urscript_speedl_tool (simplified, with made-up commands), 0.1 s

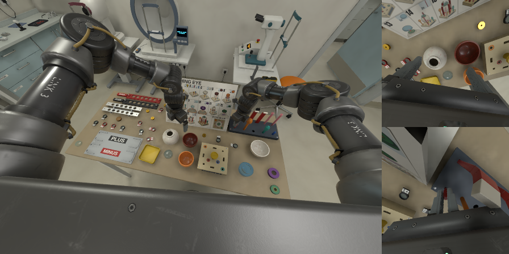R 289 672 459, 0 100 0, 82 0 57, 11. L -71 578 400, 0 100 0, 69 1 -72, 110. Base. Camera 1585, 0 84 54, 100 0 0

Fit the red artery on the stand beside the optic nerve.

right: speedl(in_tool([-0.022, -0.103, -0.145, 0.02, -0.03, -0.39]), a=5)
right: rq_move(239)
left: speedl(in_tool([0.000, 0.000, 0.000, 0.00, 0.00, 0.00]), a=5)
left: rq_move(0)
set_base([0.000, 0.000, 0.00])
